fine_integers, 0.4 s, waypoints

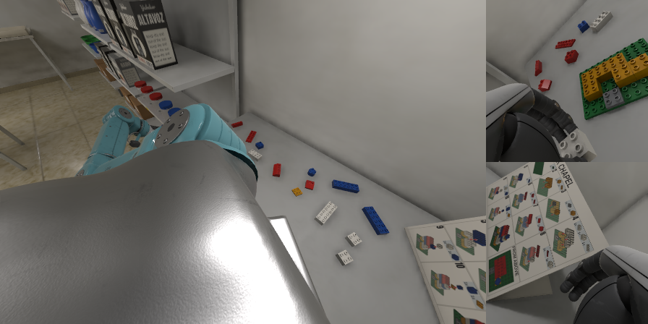R 469 -300 238, 0 0 -100, 96 29 0, 51, tips 15 14 124, 21 80 125, 4 79 125. L -114 644 82, -1 0 -100, -87 -48 1, 25, tips 15 -27 124, 24 -68 126, 6 -68 125. Base. Head 78 49. Camera 91 76 584, 14 65 -75, 98 -21 0
46935,-30049,23767,18727,25209,-7,5061,1470,1378,12447,2090,7971,12532,419,7909,12525,-11403,64421,8234,26997,-15904,-124,2539,1504,-2732,12397,2358,-6761,12554,599,-6782,12486,0,0,0,13597,8491

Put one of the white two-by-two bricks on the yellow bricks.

46932,-30045,23770,18727,25213,-2,5113,1458,1299,12404,2087,8016,12543,423,7925,12529,-3164,64626,8245,24692,-19329,-93,1058,1706,-5274,11495,2202,-5307,12051,598,-5431,11986,-4,6,0,13593,8491
